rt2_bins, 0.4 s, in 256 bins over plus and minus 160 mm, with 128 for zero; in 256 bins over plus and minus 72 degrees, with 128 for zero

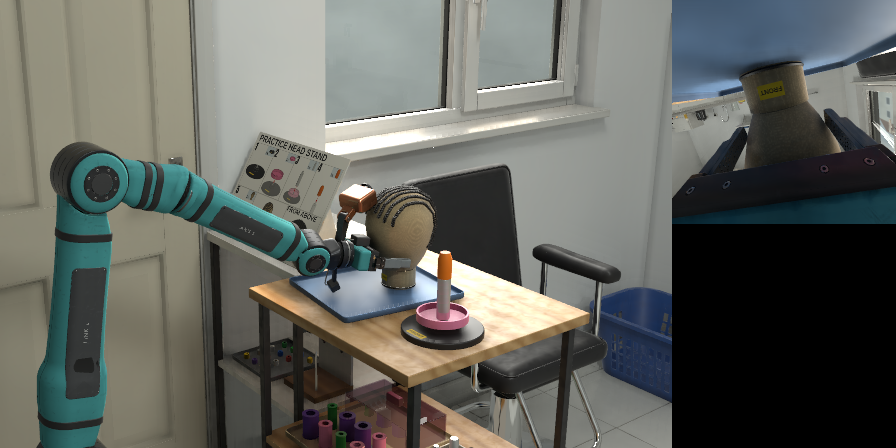R 845 59 80, 98 -2 -19, 2 100 0, 106. Camera -309 -1720 817, 47 83 -30, 87 -49 0

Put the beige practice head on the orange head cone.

0 122 106 168 128 112 128 31
